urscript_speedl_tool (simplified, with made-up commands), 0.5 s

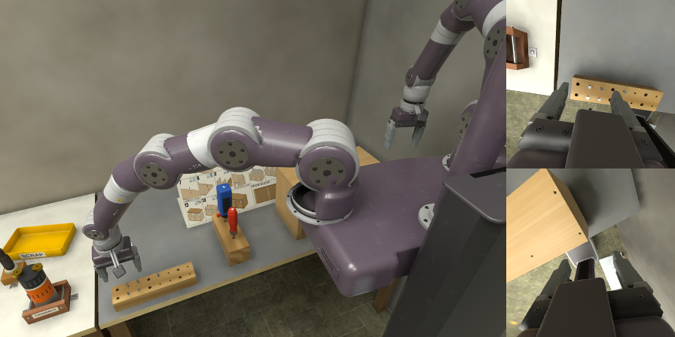R 483 538 906, 0 100 -1, 100 0 7, 80. L -387 753 574, -6 99 14, 93 0 37, 80. Base. Camera 1659, -1 57 82, 100 2 0

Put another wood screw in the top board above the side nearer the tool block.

right: speedl(in_tool([-0.001, -0.004, -0.001, -0.01, 0.00, 0.00]), a=5)
right: rq_move(37)
left: speedl(in_tool([-0.001, -0.003, 0.002, -0.01, 0.00, 0.00]), a=5)
left: rq_move(38)
set_base([0.000, 0.001, 0.001])
